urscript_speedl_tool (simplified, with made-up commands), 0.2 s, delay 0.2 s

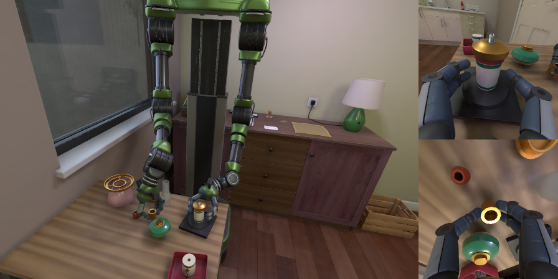R -196 625 637, 4 100 6, 64 -7 77, 23, tips 0 -19 145, 12 21 146, -12 21 147. L -3 610 636, -32 17 -93, -95 0 32, 61, tips 0 39 146, 12 -39 147, -12 -39 147. Base. Camera 1420, 2 41 91, 100 -6 0

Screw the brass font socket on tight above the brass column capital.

right: speedl(in_tool([-0.108, 0.073, -0.097, 0.01, 0.05, -0.65]), a=5)
right: rq_move(238)
right: set_thumb([0.000, 0.000, 0.000])
right: set_index([0.000, 0.000, 0.000])
right: set_middle([0.000, 0.000, 0.000])
left: speedl(in_tool([-0.002, -0.002, -0.001, 0.00, 0.00, 0.00]), a=5)
left: rq_move(191)
left: set_thumb([0.000, -0.043, -0.017])
left: set_index([0.000, 0.029, -0.012])
left: set_middle([0.000, 0.024, -0.012])
set_base([0.000, 0.000, 0.00])
